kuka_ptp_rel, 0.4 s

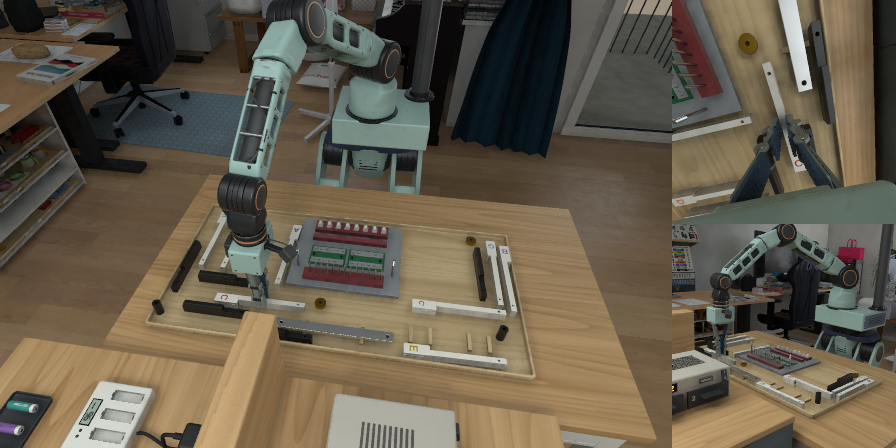R joints 27 56 17 75 -18 51 -97, 607 -183 43, 0 0 -100, 100 0 0, 11. Torso joints 320. Base. Camera 1150 57 779, -73 -10 -68, -14 99 0

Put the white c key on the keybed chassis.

PTP_REL {A1 -0.35, A2 -2.24, A3 -0.16, A4 1.75, A5 0.81, A6 0.40, A7 2.15}
GRIP(0.0)
